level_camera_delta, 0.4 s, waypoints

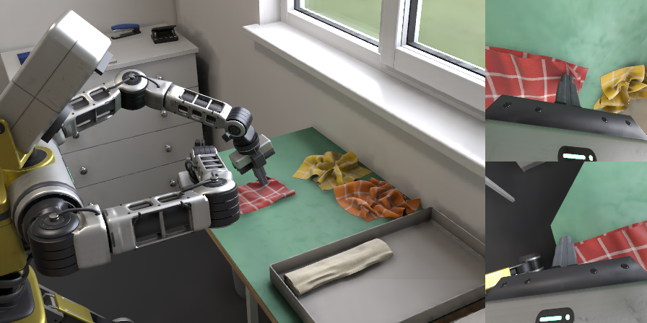R -166 858 1301, -19 83 52, 94 0 34, 0. L 14 850 1351, 27 95 15, 84 -31 45, 0. Base. Camera 875, -3 50 86, 100 5 0

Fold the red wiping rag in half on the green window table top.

R500503500499500500501 L506502516 B500500500
